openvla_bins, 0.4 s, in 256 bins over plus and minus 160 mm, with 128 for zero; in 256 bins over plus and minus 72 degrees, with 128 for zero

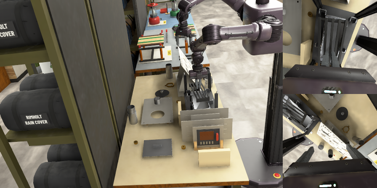R 315 -366 1966, 14 87 48, -69 -27 68, 110. L 381 -48 1781, 14 87 48, 99 -14 -2, 8. Base. Camera 1061, -14 -87 -48

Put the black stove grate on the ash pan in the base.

128 128 128 128 128 128 255 138 150 153 130 138 133 0 128 128 128
